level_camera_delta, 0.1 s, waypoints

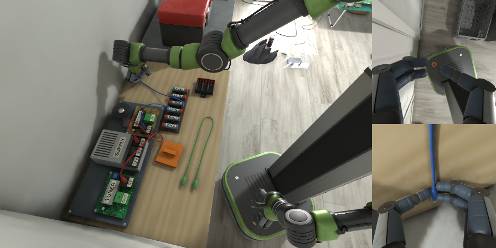R -255 732 692, -21 98 6, -58 -7 -81, 7, tips 0 -13 129, 12 12 130, -12 12 131. L 245 843 117, -26 97 3, 13 0 99, 21, tips 0 19 130, 12 -19 130, -12 -19 130. Base. Camera 1585, -2 86 51, 100 3 0

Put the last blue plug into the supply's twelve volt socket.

R500500500500500500496t500505497i500495497m500495498 L501500499501499502501t500501500i500500500m500500500 B500500500
